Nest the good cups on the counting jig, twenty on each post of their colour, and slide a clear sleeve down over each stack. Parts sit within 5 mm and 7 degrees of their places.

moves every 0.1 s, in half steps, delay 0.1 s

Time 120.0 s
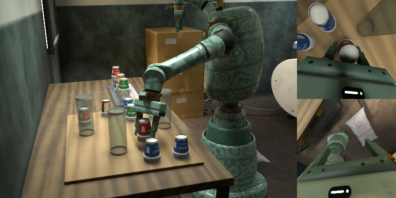C518 R548549754500600501526499597110e599511804 L494610502480594472419500559055e572536538

L480428576500520500500
L476444592500524500500
L475456600501526498500e500502500
L472468605503526499500
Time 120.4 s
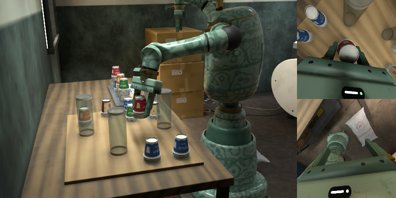C518 R548549754500600501526499597110e598511804 L490596519475594475429500571055e575534538

L471476609502528501500
L472484612501528498500
L472488612501528498500
L471490613503530499500
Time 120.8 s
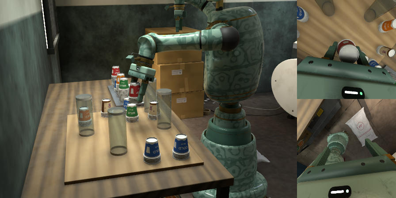C518 R548549754500600501526499597110e599511804 L484591542472594480445501584055e569535538

L472490612502530501500
L473490610502528501500
L475488611502528501500
L475488611501528498500
